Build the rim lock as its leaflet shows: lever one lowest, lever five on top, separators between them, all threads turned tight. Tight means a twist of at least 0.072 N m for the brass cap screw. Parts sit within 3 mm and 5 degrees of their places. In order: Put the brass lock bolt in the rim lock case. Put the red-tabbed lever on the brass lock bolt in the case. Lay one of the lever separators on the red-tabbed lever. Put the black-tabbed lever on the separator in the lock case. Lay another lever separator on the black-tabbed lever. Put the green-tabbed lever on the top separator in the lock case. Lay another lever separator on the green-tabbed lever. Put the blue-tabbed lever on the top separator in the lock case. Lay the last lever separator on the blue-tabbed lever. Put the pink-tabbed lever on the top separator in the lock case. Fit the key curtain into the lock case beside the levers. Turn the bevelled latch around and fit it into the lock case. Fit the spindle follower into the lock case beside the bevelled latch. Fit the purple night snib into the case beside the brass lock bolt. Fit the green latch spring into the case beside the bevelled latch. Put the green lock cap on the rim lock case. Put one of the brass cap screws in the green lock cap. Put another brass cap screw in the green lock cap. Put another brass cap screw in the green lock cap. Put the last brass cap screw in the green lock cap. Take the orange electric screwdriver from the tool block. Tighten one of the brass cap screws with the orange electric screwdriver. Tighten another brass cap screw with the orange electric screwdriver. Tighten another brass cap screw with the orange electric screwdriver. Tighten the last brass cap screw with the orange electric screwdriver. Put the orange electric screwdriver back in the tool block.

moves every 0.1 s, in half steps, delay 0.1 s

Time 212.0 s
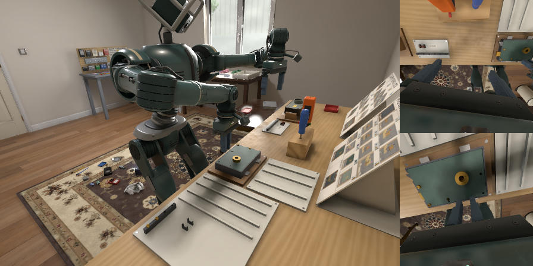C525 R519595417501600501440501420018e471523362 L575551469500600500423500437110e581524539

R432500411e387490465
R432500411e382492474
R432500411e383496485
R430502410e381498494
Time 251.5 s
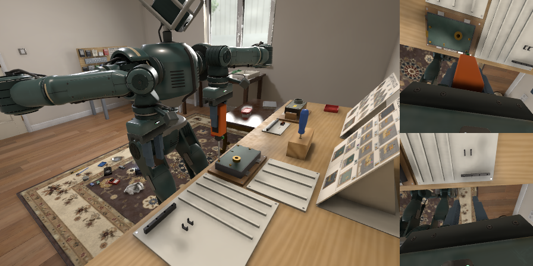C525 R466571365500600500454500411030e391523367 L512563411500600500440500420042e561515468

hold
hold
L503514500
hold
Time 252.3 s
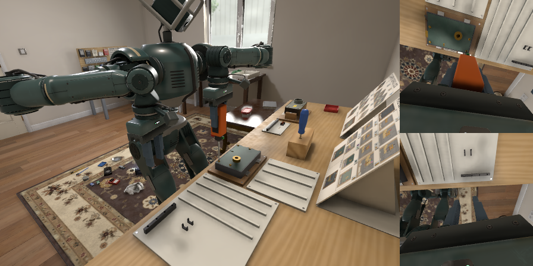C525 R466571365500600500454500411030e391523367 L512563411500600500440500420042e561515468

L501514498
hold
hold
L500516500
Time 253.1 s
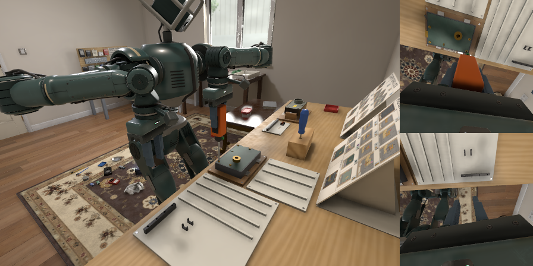C525 R466571365500600500454500411030e391523367 L512564411500600500440500420042e561515468

hold
L500514500
hold
hold
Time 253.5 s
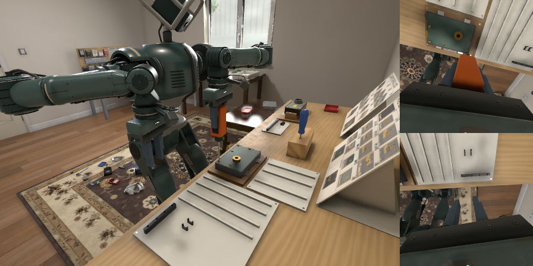C525 R466571365500600500454500411030e391523367 L512564411500600500441500420042e561515468

hold
hold
L501514498502504501500
hold
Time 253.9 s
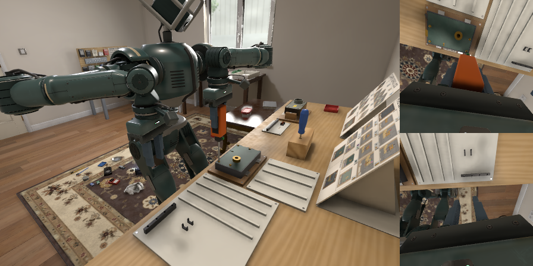C525 R466571365500600500454500411030e391523367 L512564411500600500442500419042e561515468

L501516498
hold
hold
L500506500500498500500
L500498500500492500500
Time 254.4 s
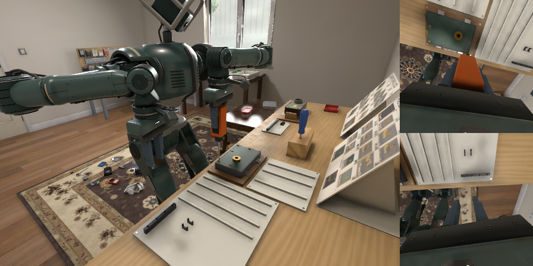C525 R466571365500600500454500411030e391523367 L512564411500600500441500419042e561515468

L500486500
L501476498
L508476494
L516486488
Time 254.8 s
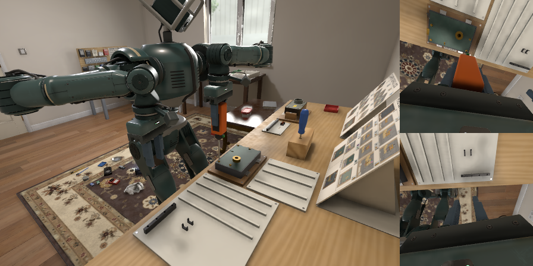C525 R467571365500600500454500411030e391523367 L512561411500600500444500417042e561514468

L530496478500504500500
L541500472500506500500
L536502473500508500500
L526500480
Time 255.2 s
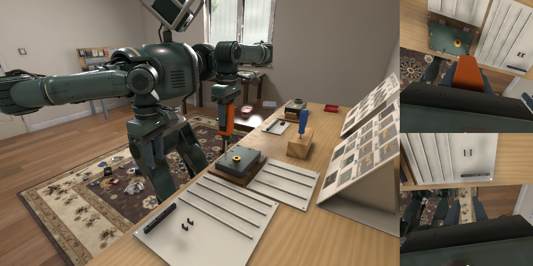C525 R467571365500600500454500411030e391523367 L519560406499600501442500419042e561514468

L515498489498504499500
L508498494
hold
hold
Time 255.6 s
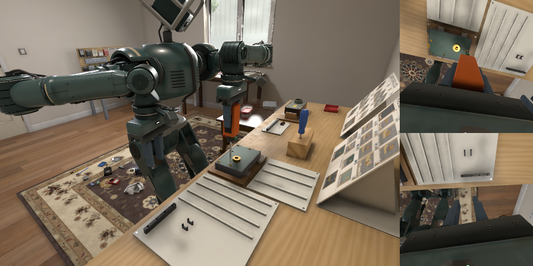C525 R467571365500600500454500411030e391523367 L522561404500600500440500420042e560514468

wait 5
L500502500
L500508500
L500512500502500501500
L500512500
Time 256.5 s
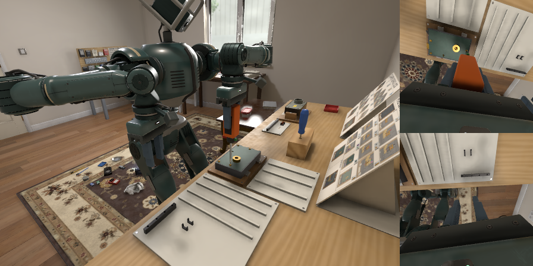C525 R467571365500600500454500411030e391523367 L522562404500600500440500420042e560514468

L500512500
L499512502
L499516502
hold
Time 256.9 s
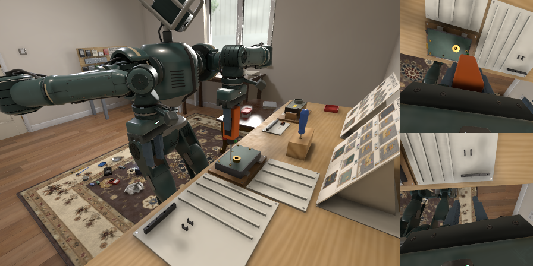C525 R466571365500600500454500411030e391523367 L522563404500600500440500420042e560515467

hold
hold
hold
hold
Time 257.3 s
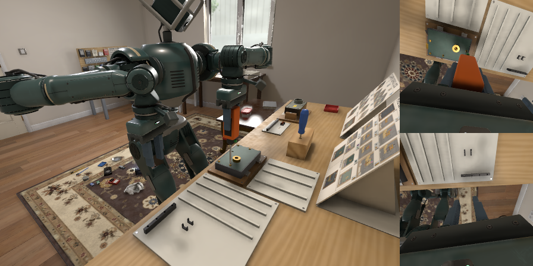C525 R466571365500600500454500411030e391523367 L521563404500600500440500420042e560515467

L500516500
hold
hold
hold
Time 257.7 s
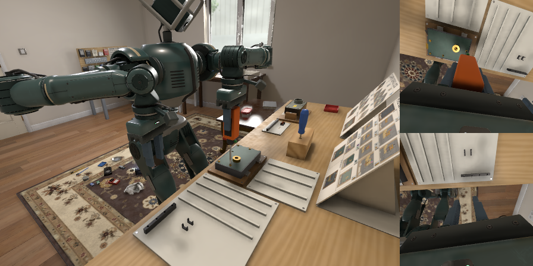C525 R466571365500600500454500411030e391523367 L522563404500600500440500420042e560515467

hold
hold
L500516500
hold
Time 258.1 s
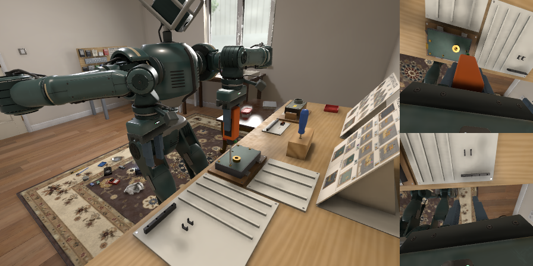C525 R466571365500600500454500411030e391523367 L522563404500600500440500420042e560515467

hold
hold
L500516500
hold
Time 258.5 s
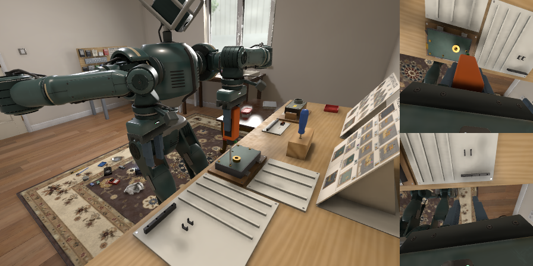C525 R466571365500600500454500411030e391523367 L522564403500600500440500420042e560515467

hold
hold
L500516500
hold
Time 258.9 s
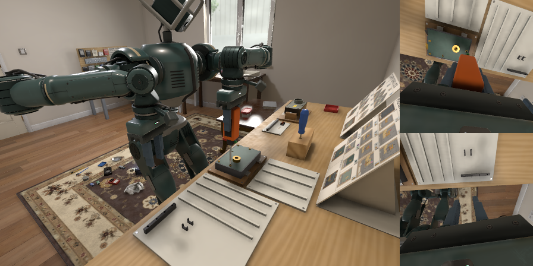C525 R466571365500600500454500411030e391523367 L522564403500600500440500420042e560516467

hold
hold
L500516500
hold
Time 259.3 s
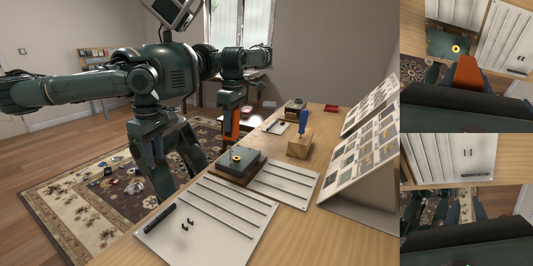C525 R466571365500600500454500411030e391523367 L522564403500600500440500420042e560516467

hold
hold
hold
hold
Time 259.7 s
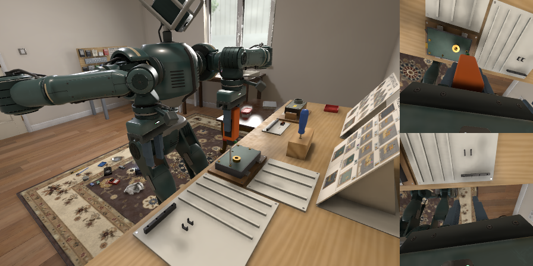C525 R466571365500600500454500411030e391523367 L522564404500600500442500419042e561516467

hold
hold
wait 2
L500506500500498500500
L500498500500492500500
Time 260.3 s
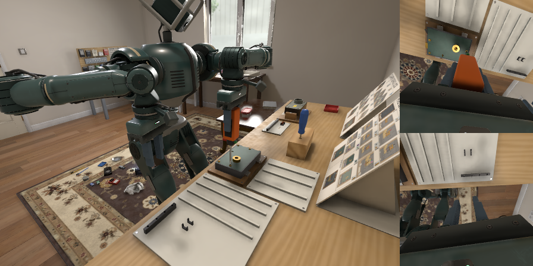C525 R466571365500600500454500411030e391523367 L522564403500600500441500419042e560516467

L500486500
L502472504
L512462513
L530458526
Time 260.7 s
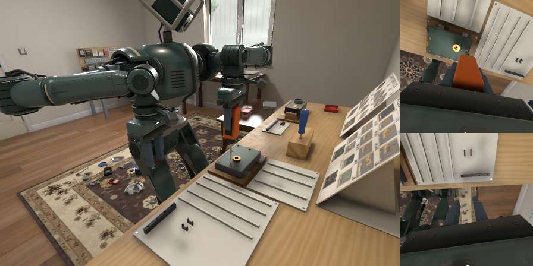C525 R467571365500600500454500411030e391523367 L522562404499600501444500417042e561514468

L554460544
L571466559500498500500
L578468566
L578470568
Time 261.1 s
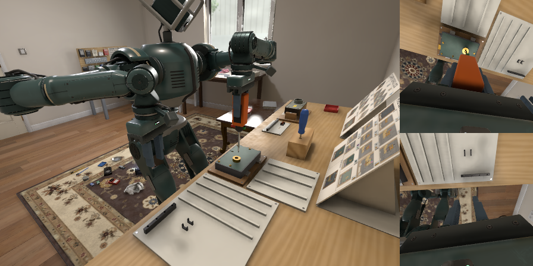C525 R467571365500600500454500411030e391523367 L532554412500600500445500417042e568511477

L578476568
L581484568e534482588
L583492569e529482592
L581494571502502501500e524496588
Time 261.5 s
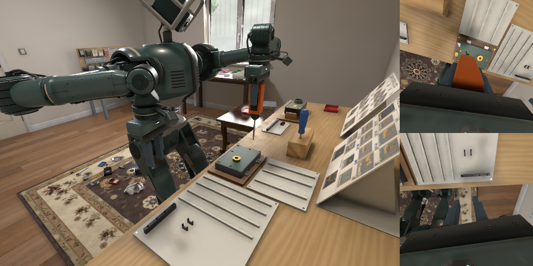C525 R467571365500600500454500411030e391523367 L549549426500600500445500417042e577509495

L580498570e520508584
L581498568500502500500e514508581
L580500570
L580498570500502500500
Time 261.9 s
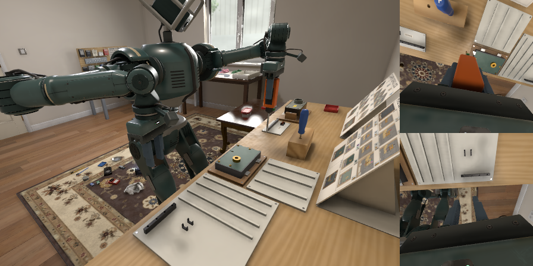C525 R467572365500600500454500411030e391523367 L566549441499600500444500417042e581510513

L581498571
L583500569503502500500
L583500567
L586502559500502500500
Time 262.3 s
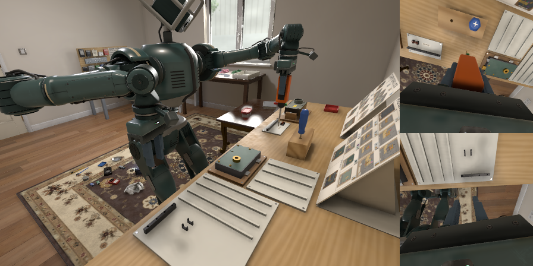C525 R467571365500600500454500411030e391523367 L583549456499600500443500418042e582513528

L592508535
L595514506
L580518482
L560516470501500498500
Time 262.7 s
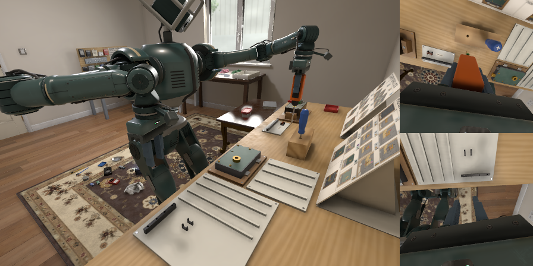C525 R467571365500600500454500411030e391523367 L603551463499600500442499419042e582515533

L539510470e504494456
L525506477e501494472
L513502485e501496480
L505500491e499498492
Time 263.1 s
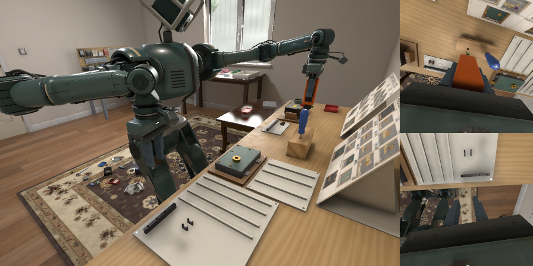C525 R467571365500600500454500411030e391523367 L613554458499600501442500419042e582514525

L501498496
hold
hold
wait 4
L497504497
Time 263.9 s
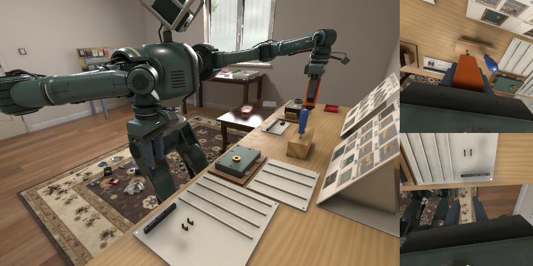C525 R467571365500600500454500411030e391523367 L613554457499600500442500419042e582514523

L494510495
L493514496
L496516499
L499518502
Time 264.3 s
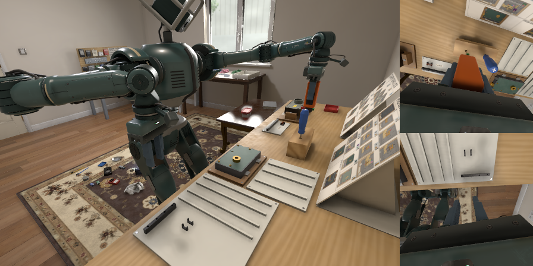C525 R467572365500600500454500411030e391523367 L612556456499600500442500419042e582515523

L500520500
L500528500
L498540499
L497548500
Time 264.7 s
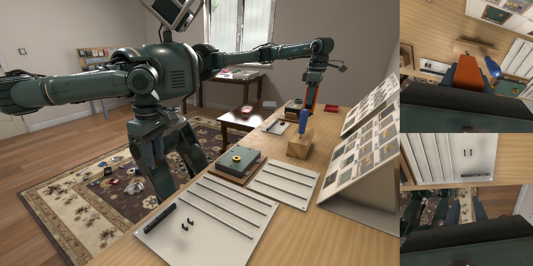C525 R467571365500600500454500411030e391523367 L612562456499600501442500418042e583517524

L498546499
L500536500
L498526499
L498516499
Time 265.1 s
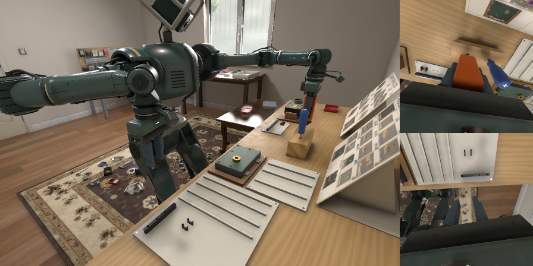C525 R467571365500600500454500411030e391523367 L612571456499600501442500418042e583521525

L498508499
L498502499
hold
hold
L498502499498500499514
